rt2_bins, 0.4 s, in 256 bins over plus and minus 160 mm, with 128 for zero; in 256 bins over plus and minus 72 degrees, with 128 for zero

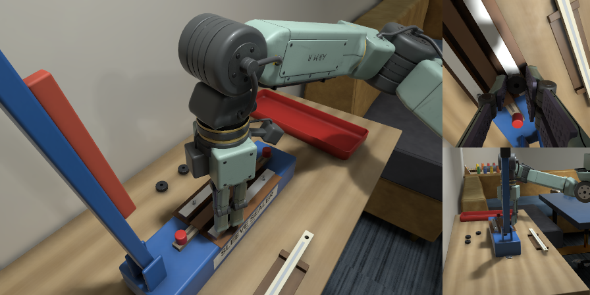R 610 226 101, 0 1 -100, -95 30 0, 24. Base. Camera 394 417 461, 58 -51 -63, -67 -74 -2

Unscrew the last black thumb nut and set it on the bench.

0 131 129 138 128 128 118 221 128 128 128
